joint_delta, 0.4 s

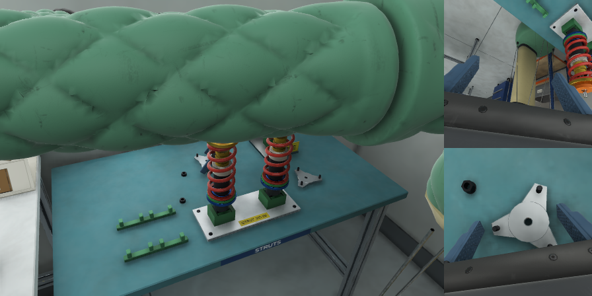R joints 67 -5 -107 54 -100 35 -2, 828 339 22, 19 46 -87, 92 -39 0, 110. L joints 106 86 -114 102 110 -103 46, 546 641 384, -44 -25 -86, 50 -87 0, 110. Torso joints 814. Camera -136 605 744, 79 -27 -55, -31 -95 2

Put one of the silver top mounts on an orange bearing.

R496496500490501497494500
